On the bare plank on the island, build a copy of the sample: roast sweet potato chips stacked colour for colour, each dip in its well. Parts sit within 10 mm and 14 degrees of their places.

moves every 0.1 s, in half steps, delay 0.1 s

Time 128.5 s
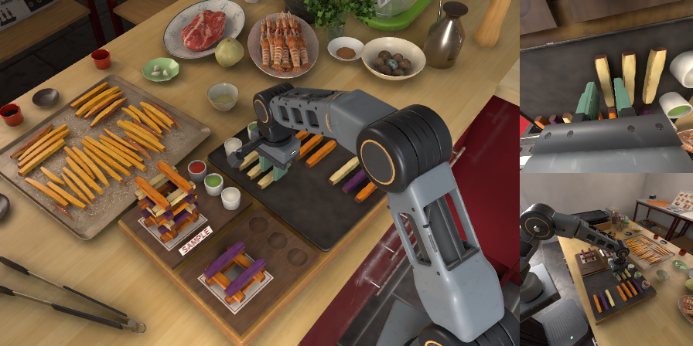C551 R506717427500600499427500569026e546627363

R500510500
R500510500
R500510500
R500510500500500500486
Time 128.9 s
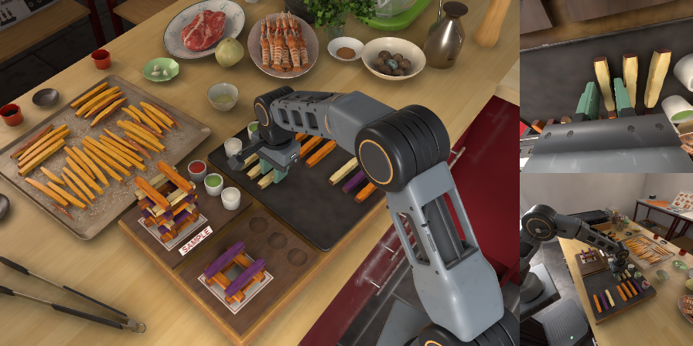C551 R506719427499600499428500569026e546628363

R500506500
hold
hold
hold
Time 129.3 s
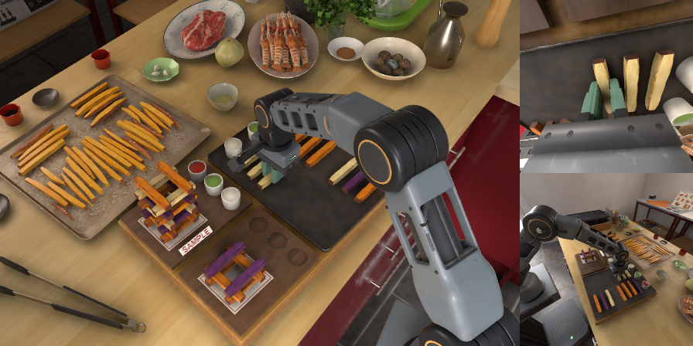C551 R506720427499600499427500569014e545629364

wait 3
R500484500500504500500
R500466496500510500500
R495454481500522500500
R488454465500532500500
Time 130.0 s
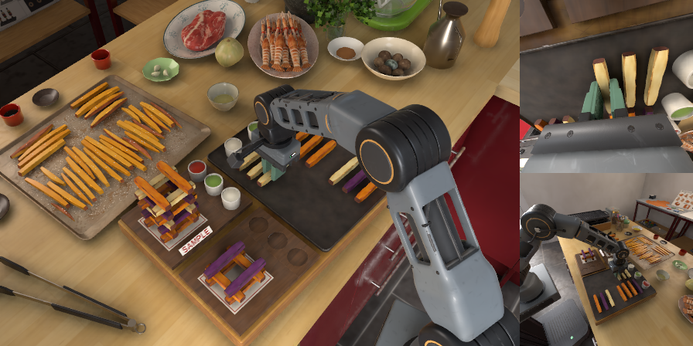C551 R506717426499600499430500571014e546627362

R482462454500536500500
R479470446498538499500
R477478441498538499500
R477482441500538500500
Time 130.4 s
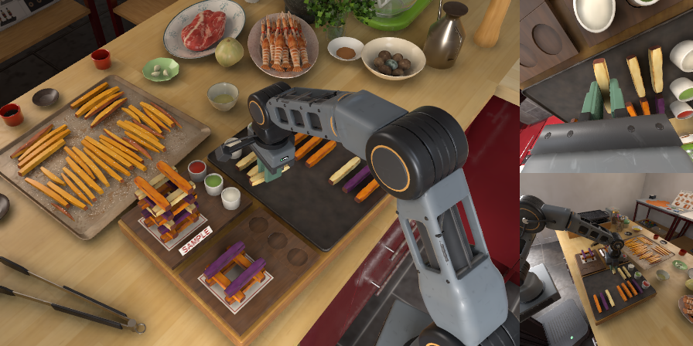C551 R503708417499600500451500587014e547621355

R477484439500538500500
R479486440498538499500
R477490439498538499500
R477490439498538499500
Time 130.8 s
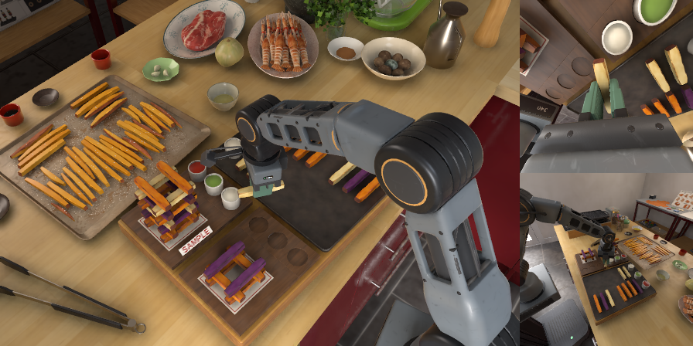C551 R498705404499600500478500598014e548616346

R477488439500540500500
R477488439500540500500
R477488439498538499500
R477488439498538499500
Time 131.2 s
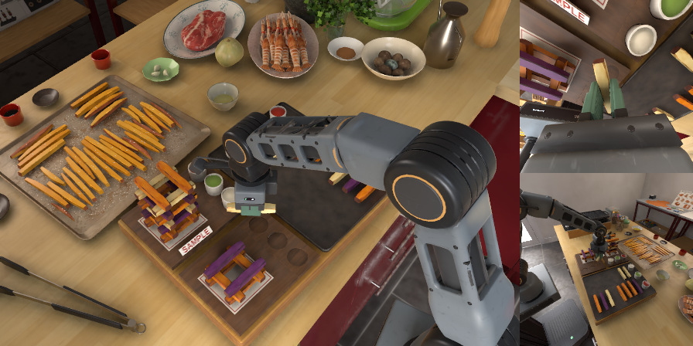C551 R493702390500600501508499600014e549613339

R477488439497538501500
R477488439499538502500
R479490440500538500500
R477490439498538499500
